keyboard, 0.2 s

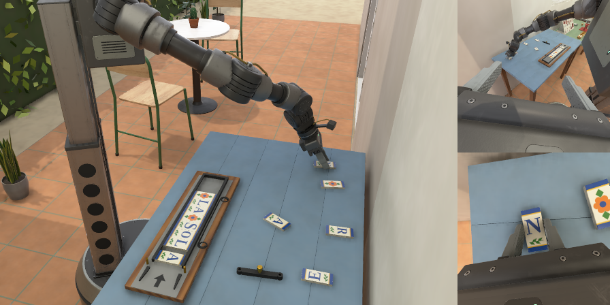R 333 781 1203, 51 86 -7, -14 0 -99, 36. L -156 302 1710, 37 33 -87, -93 17 -33, 110. Camera 798, 0 53 85, 100 0 0

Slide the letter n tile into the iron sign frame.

R> x16
